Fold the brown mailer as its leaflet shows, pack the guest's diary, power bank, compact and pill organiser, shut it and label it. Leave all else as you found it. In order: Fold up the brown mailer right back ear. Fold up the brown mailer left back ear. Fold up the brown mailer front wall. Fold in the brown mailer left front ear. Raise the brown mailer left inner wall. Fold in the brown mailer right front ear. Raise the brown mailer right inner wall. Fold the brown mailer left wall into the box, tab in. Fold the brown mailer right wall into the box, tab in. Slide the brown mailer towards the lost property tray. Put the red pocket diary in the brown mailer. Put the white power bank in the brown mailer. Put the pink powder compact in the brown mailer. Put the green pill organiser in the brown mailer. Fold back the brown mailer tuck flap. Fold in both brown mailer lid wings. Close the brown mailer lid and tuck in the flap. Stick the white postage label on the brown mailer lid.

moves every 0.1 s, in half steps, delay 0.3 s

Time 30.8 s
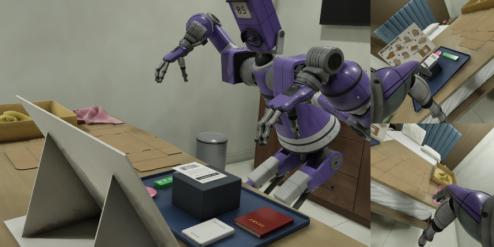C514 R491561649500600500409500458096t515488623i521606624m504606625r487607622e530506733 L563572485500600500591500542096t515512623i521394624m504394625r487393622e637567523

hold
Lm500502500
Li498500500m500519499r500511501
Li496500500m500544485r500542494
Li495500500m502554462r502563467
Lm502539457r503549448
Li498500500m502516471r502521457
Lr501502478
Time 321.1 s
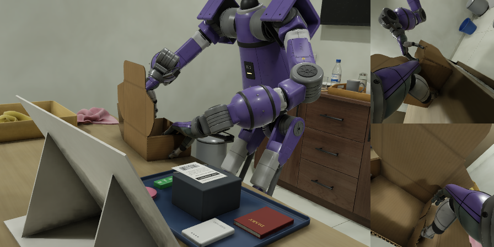C514 R466587591503600500411503455074t515502625i521591625m504591625r488592621e483557675 L493604540444583501538527412010t517463623i521437624m504439624r488439622e592544535

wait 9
Ri499498501
hold
hold
hold
hold
Ri501499500
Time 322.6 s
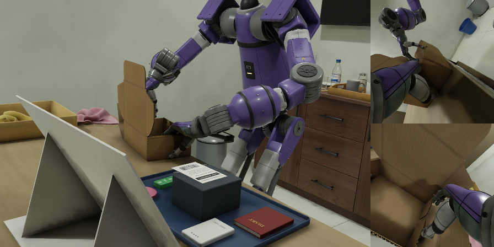C514 R466587591503600500411502455074t515502625i520591626m504591625r488592621e483557675 L493604540444583501538527412010t517463623i521438624m504439624r488439622e592544535

hold
hold
Ri501499500
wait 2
Ri500499500
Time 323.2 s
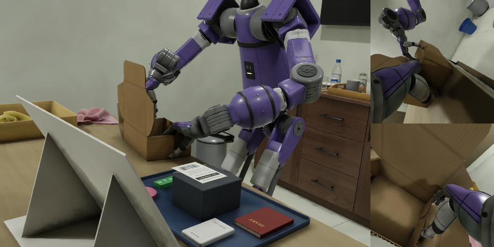C514 R466587591503600500411502455074t515502625i521591626m504591625r488592621e483557675 L493604540444583501538527412010t517463623i521438624m504439624r488439622e592544535

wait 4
Ri499498500
hold
hold
hold
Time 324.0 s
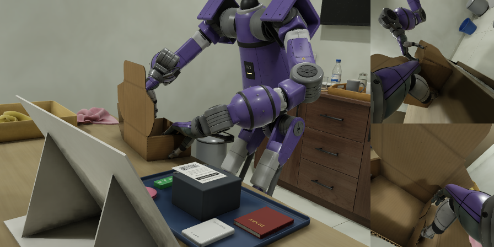C514 R466587591503600500411503455074t515502625i521591625m504591625r488592621e483557675 L493604540444583501538527412010t517463623i521438624m504439624r488439622e592544535

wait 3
Ri501498500
hold
hold
Ri500498501
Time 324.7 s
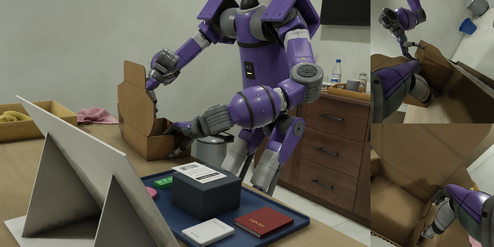C514 R466587591503600500411503455074t515502625i521591625m504591625r488592621e483557675 L493604540444583501538527412010t517463623i521438624m504439624r488439622e592544535

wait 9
Ri500499500
hold
hold
hold
hold
hold
hold
hold
Ri500499501
hold
hold
hold
Ri500499500
hold
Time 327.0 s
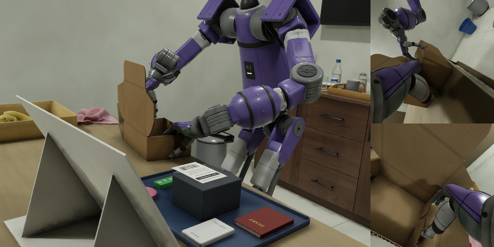C514 R467587591503600500411502455074t515502625i521591626m504591625r488592621e483557675 L493604540444583501538527412010t517463623i521438624m504439624r488439622e592544535

hold
Ri500499500
hold
hold
Ri500499500
hold
hold
Ri500499500
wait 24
Ri500499501
hold
hold
hold
hold
hold
Ri501499500
hold
hold
Ri500499500
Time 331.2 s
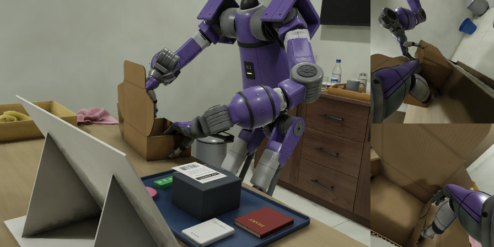C514 R467587591503600500411502455074t515502625i521591626m504591625r488592621e483557675 L493604540444583501538527412010t517463623i521438624m504439624r488439622e592544535

Ri500499499
hold
hold
hold
Ri499498501
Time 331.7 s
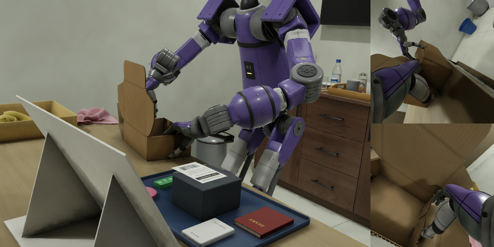C514 R466587591503600500411502455074t515502625i522591625m504591625r488592621e483557675 L493604540444583501538527412010t517463623i521438624m504439624r488439622e592544535

hold
hold
hold
hold
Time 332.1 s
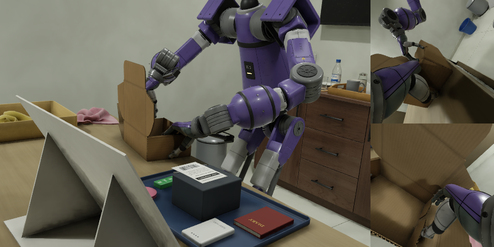C514 R466587591503600500411503455074t515502625i521591625m504591625r488592621e483557675 L493604540444583501538527412010t517463623i521438624m504439624r488439622e592544535

hold
hold
Ri500499501
hold
hold
Ri501499500
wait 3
Ri500499500
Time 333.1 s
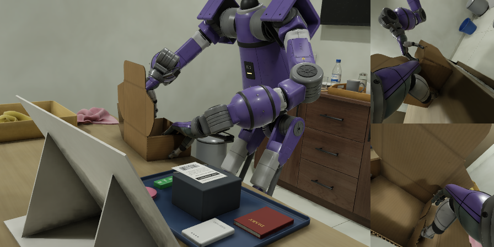C514 R466587591503600500411502455074t515502625i521591626m504591625r488592621e483557675 L493604540444583501538527412010t517463623i521438624m504439624r488439622e592544535

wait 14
Ri499499500
hold
hold
hold
hold
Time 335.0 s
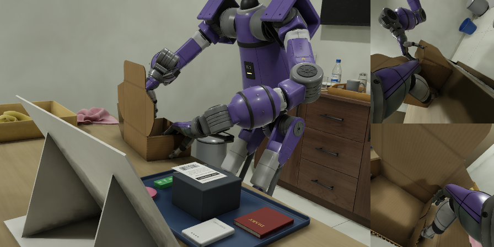C514 R466587591503600500411503455074t515502625i521591625m504591625r488592621e483557675 L493604540444583501538527412010t517463623i521438624m504439624r488439622e592544535

Ri501499500
hold
hold
hold
hold
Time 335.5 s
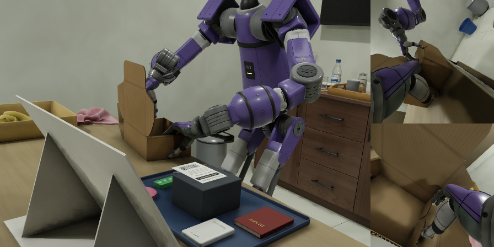C514 R466587591503600500411503455074t515502625i521591625m504591625r488592621e483557675 L493604540444583501538527412010t517463623i521438624m504439624r488439622e592544535

Ri500499501
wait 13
Ri500500499
hold
hold
hold
Ri500499501
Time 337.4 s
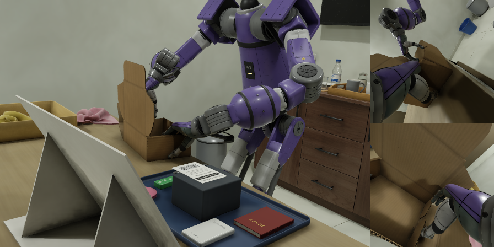C514 R466587591503600500411503455074t515502625i521591625m504591625r488592621e483557675 L493604540444583501538527412010t517463623i521438624m504439624r488439622e592544535

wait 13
Ri501499501
hold
hold
Ri500499500
hold
hold
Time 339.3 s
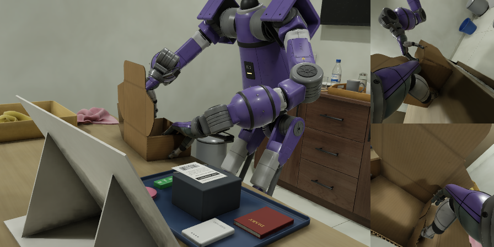C514 R466587591503600500411502455074t515502625i521591626m504591625r488592621e483557675 L493604540444583501538527412010t517463623i521438624m504439624r488439622e592544535

hold
hold
hold
hold
Ri499500500
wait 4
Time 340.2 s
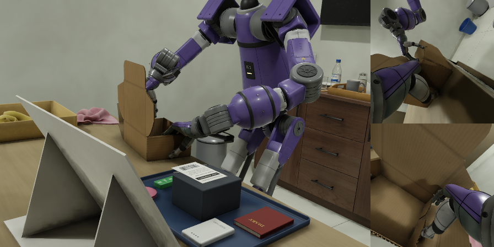C514 R466587591503600500411502455074t515502625i521591626m504591625r488592621e483557675 L493604540444583501538527412010t517463623i521438624m504439624r488439622e592544535

Ri500499499
hold
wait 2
Ri501498501
hold
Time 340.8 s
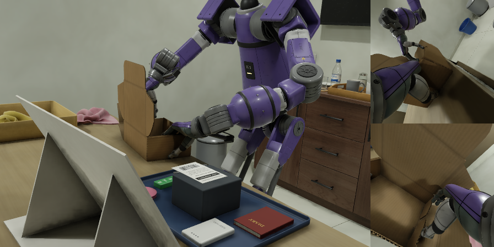C514 R466587591503600500411503455074t515502625i521591625m504591625r488592621e483557675 L493604540444583501538527412010t517463623i521438624m504439624r488439622e592544535

hold
Ri500499501
hold
hold
hold
